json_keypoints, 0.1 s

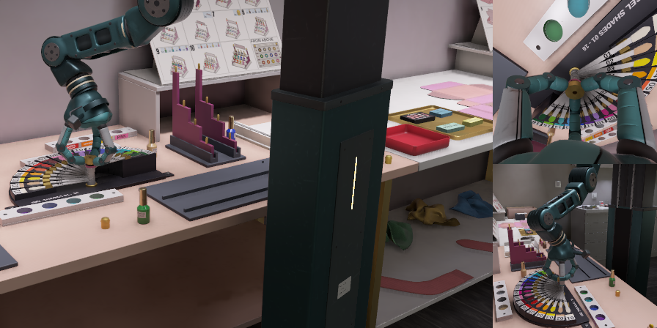R 382 144 57, 0 -1 -100, 100 7 0, 22, tips 0 -20 135, 16 9 135, -17 10 136. Base. Camera -741 1040 564, 58 -74 -33, -78 -63 4
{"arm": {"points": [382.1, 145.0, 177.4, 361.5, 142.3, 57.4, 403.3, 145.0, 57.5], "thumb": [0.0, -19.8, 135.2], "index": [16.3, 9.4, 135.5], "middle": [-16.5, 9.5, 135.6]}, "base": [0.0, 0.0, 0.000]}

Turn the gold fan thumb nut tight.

{"arm": {"points": [382.9, 143.9, 178.3, 371.0, 148.9, 58.2, 395.6, 137.6, 58.4], "thumb": [0.0, -12.3, 130.6], "index": [5.1, 3.3, 127.6], "middle": [-5.1, 2.9, 127.7]}}
